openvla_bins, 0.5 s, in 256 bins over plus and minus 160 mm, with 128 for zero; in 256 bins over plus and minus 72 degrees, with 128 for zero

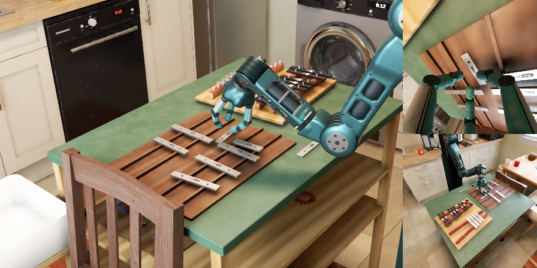R 75 -32 1596, -26 71 65, -11 64 -76, 30, tips 0 -23 153, 21 12 153, -20 12 152. Base. Camera 802, -5 -87 -48

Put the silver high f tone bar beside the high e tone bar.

115 119 114 85 134 209 52 128 128 128 128 128 128 128 128 128 128 128 128
